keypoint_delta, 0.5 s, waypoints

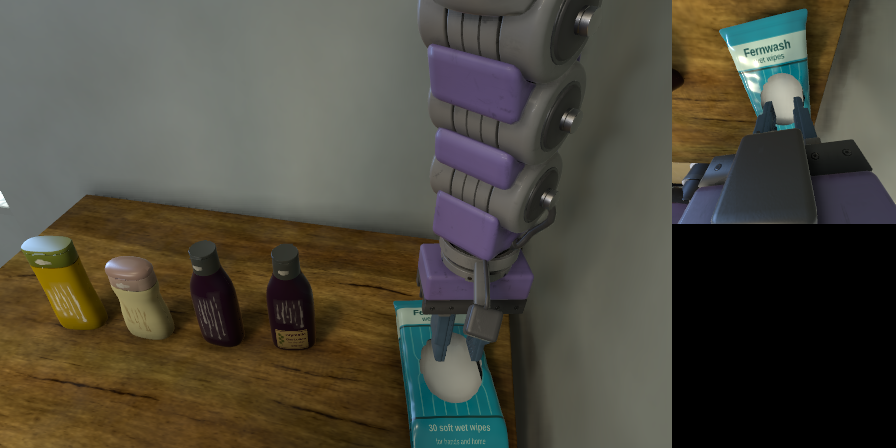R 122 418 331, -1 100 0, 100 1 0, 28. Camera 483, -1 61 80, 100 2 0

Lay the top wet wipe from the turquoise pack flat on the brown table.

R505531502499500499499500499
